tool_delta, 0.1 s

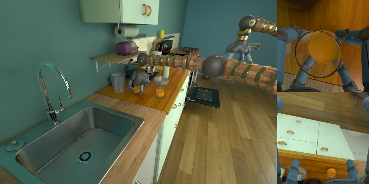R 662 246 919, 0 100 0, -86 0 -51, 195, tips 0 -110 179, 109 0 179, 0 109 179, -109 0 179. L 4 444 987, -11 91 40, 95 -3 32, 66, tips 0 48 179, 48 -1 178, -1 -38 178, -46 0 179. Camera 501, 1 44 90, 100 -2 0

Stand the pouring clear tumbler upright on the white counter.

R500500500 L502498511499502500485t500478492i472502490m501528487r529500488
